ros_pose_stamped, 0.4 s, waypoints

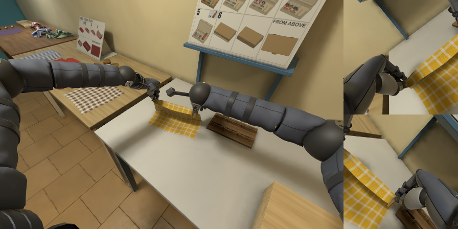R 641 46 117, 15 -1 -99, 99 3 15, 0, tips 13 39 125, 20 49 125, 3 51 125, -12 47 122, -27 49 110. L 670 248 117, 15 -4 -99, -94 32 -15, 0, tips 16 -38 125, 22 -51 126, 5 -49 124, -13 -47 122, -28 -49 109. Base. Head 15 44. Camera 130 21 563, 69 18 -70, 26 -97 0
right_pose: {position: {x: 0.6413, y: 0.0459, z: 0.1171}, orientation: {x: 0.694, y: 0.716, z: 0.051, w: 0.058}}
right_gripper: {position: 0.0000}
right_thumb: {thumb_x: 0.0134, thumb_y: 0.0386, thumb_z: 0.1248}
right_index: {index_x: 0.0199, index_y: 0.0491, index_z: 0.1250}
right_middle: {middle_x: 0.0033, middle_y: 0.0511, middle_z: 0.1249}
right_ring: {ring_x: -0.0125, ring_y: 0.0472, ring_z: 0.1220}
right_little: {little_x: -0.0272, little_y: 0.0495, little_z: 0.1096}
left_pose: {position: {x: 0.6699, y: 0.2483, z: 0.1171}, orientation: {x: -0.582, y: 0.810, z: -0.059, w: 0.048}}
left_gripper: {position: 0.0000}
left_thumb: {thumb_x: 0.0160, thumb_y: -0.0382, thumb_z: 0.1247}
left_index: {index_x: 0.0219, index_y: -0.0509, index_z: 0.1258}
left_middle: {middle_x: 0.0046, middle_y: -0.0487, middle_z: 0.1241}
left_ring: {ring_x: -0.0127, ring_y: -0.0473, ring_z: 0.1220}
left_little: {little_x: -0.0276, little_y: -0.0490, little_z: 0.1092}
base: {forward: 0.0000, left: 0.0000, turn_left: 0.000}
head: {pan: 0.260, tilt: 0.768}

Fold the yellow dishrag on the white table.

right_pose: {position: {x: 0.6447, y: 0.0454, z: 0.1071}, orientation: {x: 0.695, y: 0.716, z: 0.048, w: 0.050}}
right_thumb: {thumb_x: 0.0187, thumb_y: 0.0699, thumb_z: 0.1103}
right_index: {index_x: 0.0195, index_y: 0.0356, index_z: 0.1184}
right_middle: {middle_x: 0.0046, middle_y: 0.0439, middle_z: 0.1211}
right_ring: {ring_x: -0.0125, ring_y: 0.0471, ring_z: 0.1220}
right_little: {little_x: -0.0271, little_y: 0.0494, little_z: 0.1096}
left_pose: {position: {x: 0.6733, y: 0.2477, z: 0.1076}, orientation: {x: -0.582, y: 0.810, z: -0.059, w: 0.049}}
left_thumb: {thumb_x: 0.0189, thumb_y: -0.0681, thumb_z: 0.1105}
left_index: {index_x: 0.0193, index_y: -0.0334, index_z: 0.1176}
left_middle: {middle_x: 0.0049, middle_y: -0.0425, middle_z: 0.1208}
left_ring: {ring_x: -0.0126, ring_y: -0.0477, ring_z: 0.1220}
left_little: {little_x: -0.0276, little_y: -0.0493, little_z: 0.1092}
head: {pan: 0.257, tilt: 0.768}
